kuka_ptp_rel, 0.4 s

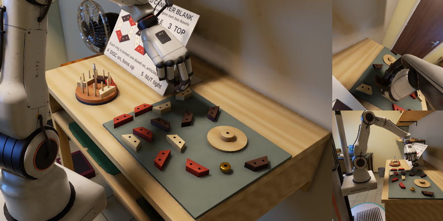R joints -6 11 104 -66 94 105, 564 -98 102, 15 -7 -99, -36 -93 1, 21, tips 21 45 176, 33 87 178, 9 88 177, -14 58 84, -30 58 76. Torso joints 428. Base. Camera -276 -559 661, 70 42 -57, 52 -85 2

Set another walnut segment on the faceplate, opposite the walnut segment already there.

PTP_REL {A1 -8.82, A2 1.07, A3 -5.02, A4 -1.46, A5 20.70, A6 6.06}
GRIP(6.7)
SET_thumb({thumb_x -0.1, thumb_y -2.2, thumb_z 0.4})
SET_ring({ring_x -0.8, ring_y 2.0, ring_z -2.4})
SET_little({little_x -0.5, little_y 0.9, little_z -2.0})
